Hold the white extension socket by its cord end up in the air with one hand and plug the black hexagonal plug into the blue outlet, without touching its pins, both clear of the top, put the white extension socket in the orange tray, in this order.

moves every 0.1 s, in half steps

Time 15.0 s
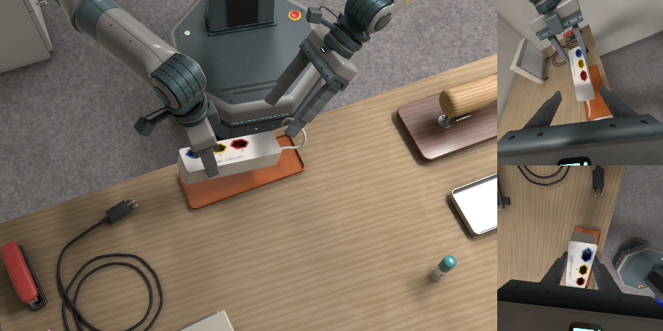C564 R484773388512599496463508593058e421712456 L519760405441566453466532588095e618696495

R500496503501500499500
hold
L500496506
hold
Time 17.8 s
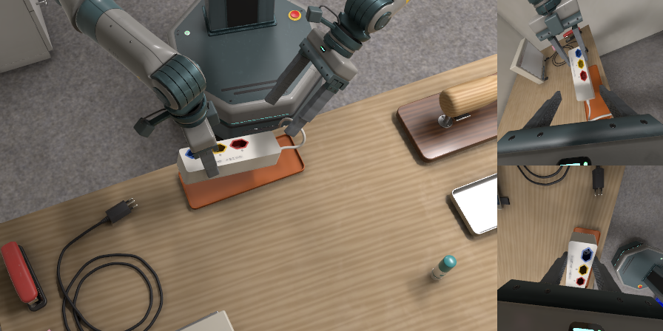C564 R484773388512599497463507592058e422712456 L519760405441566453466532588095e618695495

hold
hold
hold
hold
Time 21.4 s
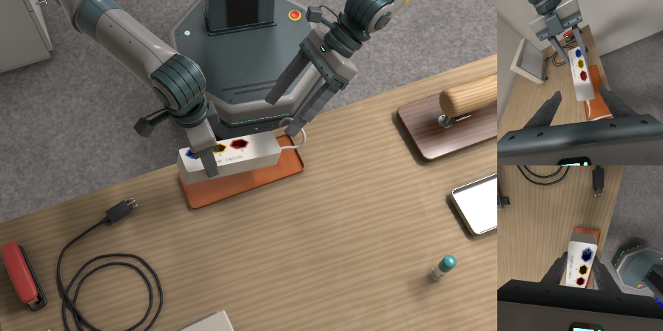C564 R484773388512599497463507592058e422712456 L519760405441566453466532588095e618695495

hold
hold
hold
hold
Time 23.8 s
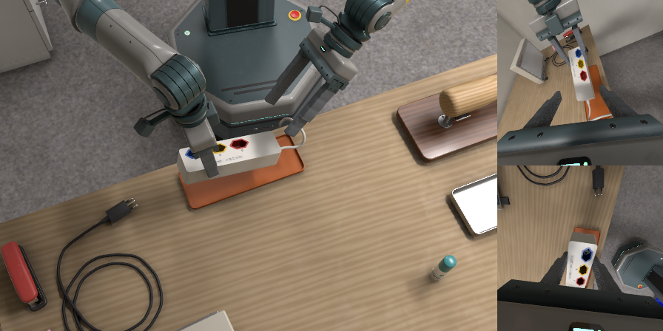C564 R484773388512599497463507592058e422712456 L519760405441566453466532588095e618695495

hold
hold
hold
hold
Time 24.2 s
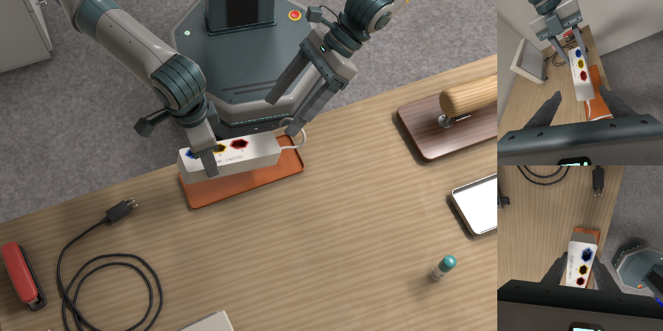C564 R484773388512599497463507592058e422712456 L519760405441566453466532588095e618695495

hold
hold
hold
hold
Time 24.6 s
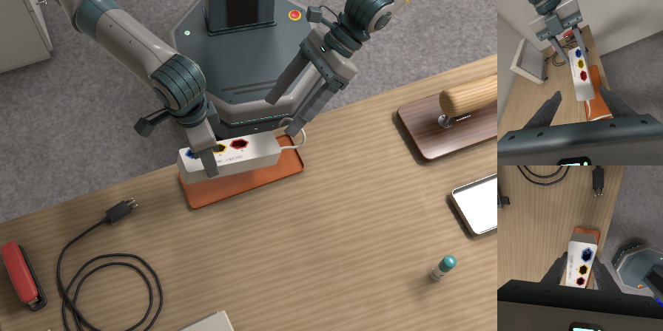C564 R484773388512599497463507592058e422712456 L519760405441566453466532588095e618695495

hold
hold
hold
hold
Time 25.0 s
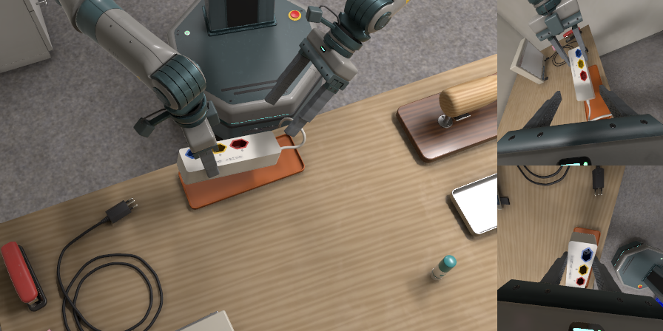C564 R484773388512599497463507592058e422712456 L519760405441566453466532588095e618695495

hold
hold
hold
hold
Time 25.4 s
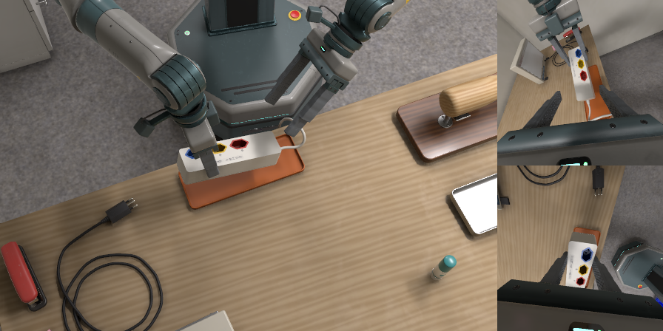C564 R484773388512599497463507592058e422712456 L519760405441566453466532588095e618695495

hold
hold
L500504503503500506485
L500512500506500511500
L501528496510502521500
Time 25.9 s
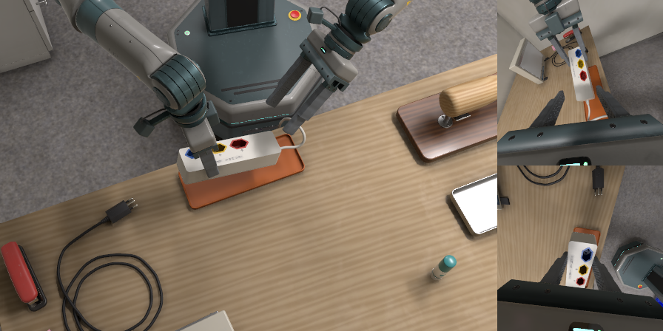C564 R484773388512599497463507592058e422712456 L519761405440565454465530589080e619698495

L500540492513504529500
L501548490516504535500
L500550489516504538500
L490548487513504532500
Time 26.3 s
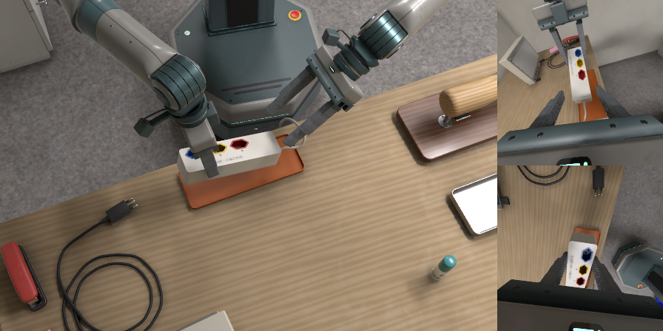C564 R484773388512599497463507592058e422712456 L519768403428558461463516592080e621717495

L477546483510502527500
L460542481
L449540478503500508500
L444534477
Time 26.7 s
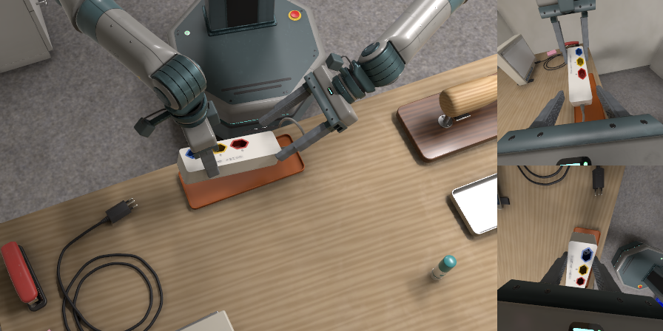C564 R484773388512599497463507592058e422712456 L514776400421551465463507593080e616732493

L449530478
L462522485
L474514492
L487506496
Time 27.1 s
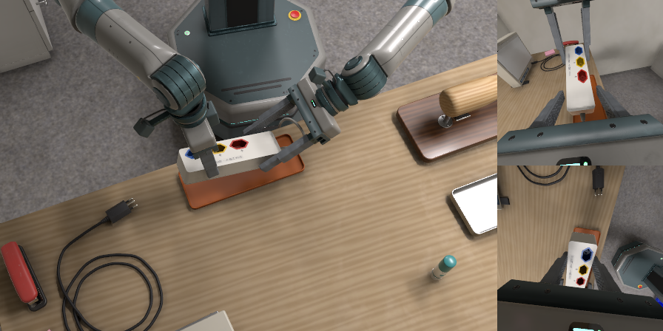C564 R484773388512599497463507592058e422712456 L506780397421550465463506593080e608735490

hold
hold
hold
L501498504500500500460
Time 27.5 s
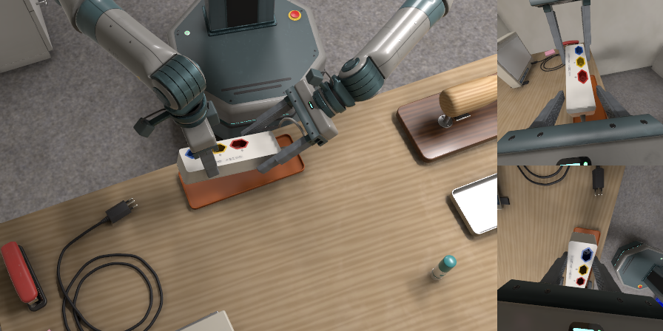C564 R484773388512599497463507592058e422712456 L506781396421550465463507593080e608736490

L501496504500500500460
L501496504500500500460
L500496503500500500490
L500496503499500501490
L500496503499500501490
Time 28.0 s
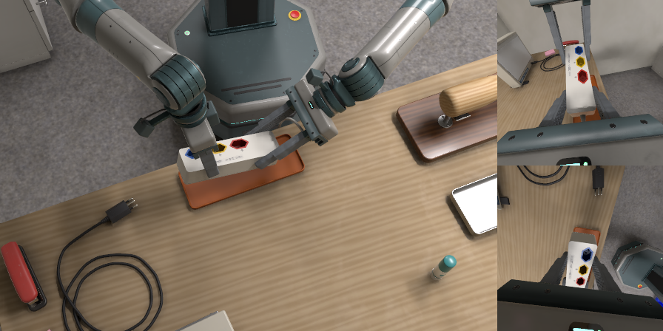C564 R484773388512599497463507592058e422712456 L506781396421550465463507593058e608736490

hold
hold
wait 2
R503496503500500500532
hold
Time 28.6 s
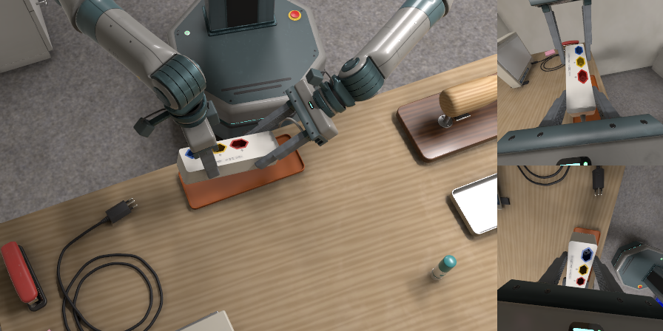C564 R484773388512599497463507592078e422712456 L506781396421550465463507593058e608736490

R501498504
hold
R493496502
R483488497
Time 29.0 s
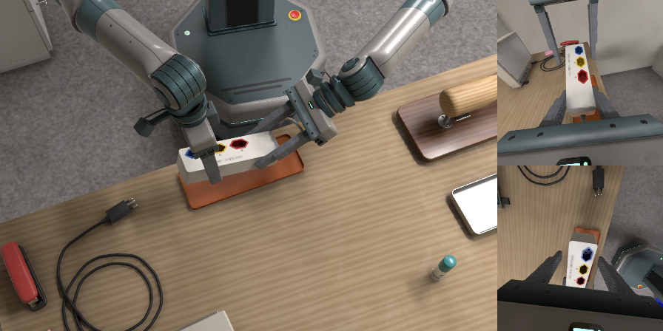C564 R483772388512599497462507592090e422712456 L506781396421550465463507593058e608736490

R462476488
R439462480
R418454473
R405452469
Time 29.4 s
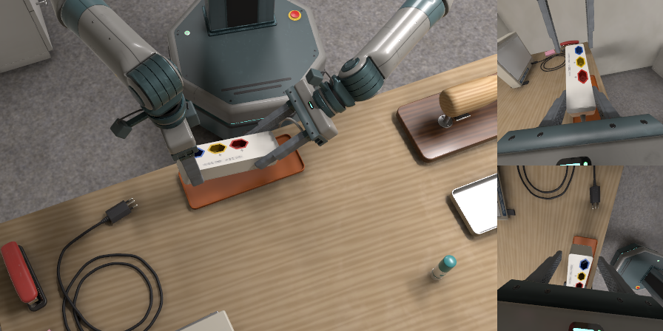C564 R473767384512599497462507592090e419710457 L506781396421550465463507593058e608736490

R398468468499496504500
R395496468497492509500
R393528469497486514500e500504500
R393558469496482518500e504516496 L501496504500500500500
